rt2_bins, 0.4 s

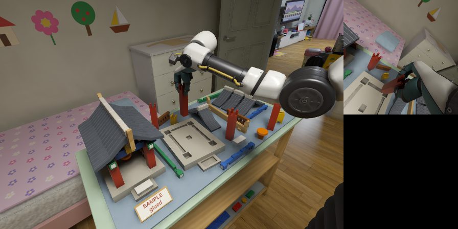R 646 -290 232, 0 -1 -100, 90 -43 1, 22, tips 16 27 124, 24 65 125, 7 65 125, -10 43 56, -22 42 51. Base. Camera 292 262 545, 51 -66 -55, -82 -57 -7

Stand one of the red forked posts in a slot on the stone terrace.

0 123 112 101 128 128 122 235 128 128 128 128 128 128 128 128 128 128 128 128 128 128 128 128 128 128
